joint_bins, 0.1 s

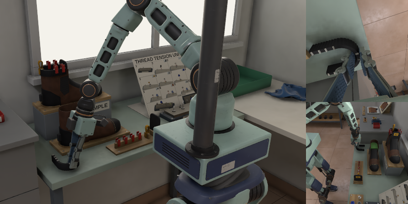R joints -4 55 28 112 -35 12 -35, 418 288 40, 0 29 -96, -100 1 0, 13. Torso joints 431. Base. Camera -682 748 757, 74 -55 -38, -58 -81 3

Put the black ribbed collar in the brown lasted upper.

122 112 123 138 138 122 145 0 128 128 128 128
